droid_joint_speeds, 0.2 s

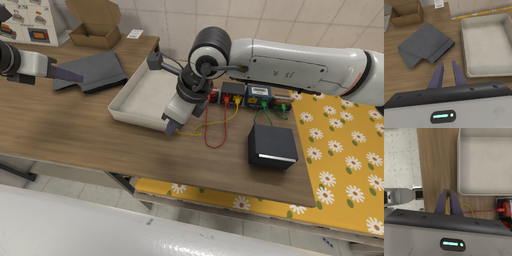R joints 87 9 -89 96 -94 70 11, 400 124 104, 4 36 -93, 97 -22 -5, 12. L joints 64 96 -65 117 -106 51 28, 492 461 161, 64 0 -77, 0 -100 0, 28. Torso joints 331. Base. Head 11 54. Camera 141 14 490, 57 11 -81, 19 -98 0

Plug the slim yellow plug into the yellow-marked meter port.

[0.22, 0.23, -0.15, 0.21, -0.13, 0.05, 0.73, 1.00, 0.00, 0.00, 0.00, 0.00, 0.00, -0.01, 0.00, 0.78, 0.000, 0.000, 0.000, 0.00, 0.00, 0.00]
